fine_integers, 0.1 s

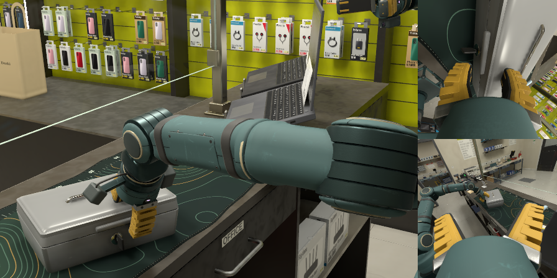R 398 -127 372, 49 87 -11, 87 -50 -5, 87. L 611 386 77, 47 -23 -85, 76 -38 53, 51. Camera 47 1029 504, 50 -80 -33, -85 -52 -2
39759,-12731,37221,-16943,-9308,-14650,8700,61142,38578,7659,22468,13895,4014,5143

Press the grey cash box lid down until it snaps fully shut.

39760,-12704,37220,-16943,-9312,-14648,8699,61050,38558,6872,22566,13987,3837,4941
